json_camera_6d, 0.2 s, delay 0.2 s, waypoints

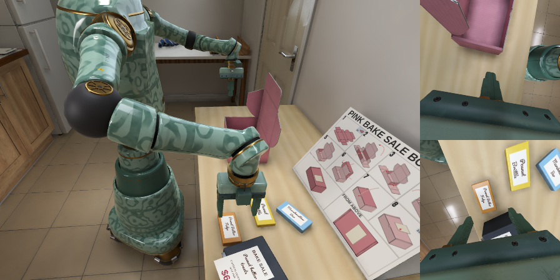R 72 187 590, -2 82 57, 100 -2 7, 79. L 101 -226 1098, 0 97 23, -100 0 -2, 0. Base. Camera 603, 1 -82 -57
{"right": {"position": [0.072, 0.187, 0.590], "rotation": [-0.069, -0.573, 0.817, 0.997, -0.024, 0.068], "gripper": 0.079}, "left": {"position": [0.101, -0.226, 1.098], "rotation": [0.024, 0.226, -0.974, -1.000, 0.001, -0.024], "gripper": 0.000}, "base": [0.000, 0.000, 0.000]}

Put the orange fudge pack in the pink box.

{"right": {"position": [0.063, 0.229, 0.629], "rotation": [-0.145, -0.566, 0.812, 0.989, -0.067, 0.130], "gripper": 0.079}, "left": {"position": [0.102, -0.225, 1.099], "rotation": [0.024, 0.227, -0.974, -1.000, 0.001, -0.024], "gripper": 0.000}, "base": [0.000, 0.000, 0.000]}
